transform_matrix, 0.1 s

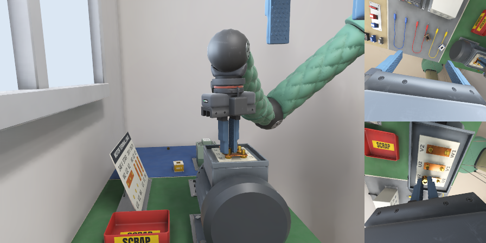R 700 -8 233, 0 0 -100, -95 -32 0, 12. L 734 349 432, 0 0 -100, 0 -100 0, 110. Base. Camera 861 558 389, -10 -98 -16, -99 11 -3
right matrix: 0.317 -0.948 -0.004 0.700 -0.948 -0.317 -0.001 -0.008 0.000 0.004 -1.000 0.233; gripper: 0.012
left matrix: 1.000 0.000 -0.002 0.734 0.000 -1.000 -0.001 0.349 -0.002 0.001 -1.000 0.432; gripper: 0.110
base: 0.000 0.000 0.000

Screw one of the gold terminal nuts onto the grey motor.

right matrix: 0.201 -0.980 0.001 0.701 -0.980 -0.201 0.004 -0.008 -0.004 -0.002 -1.000 0.231; gripper: 0.027
left matrix: 1.000 0.000 -0.001 0.734 0.000 -1.000 0.000 0.350 -0.001 0.000 -1.000 0.432
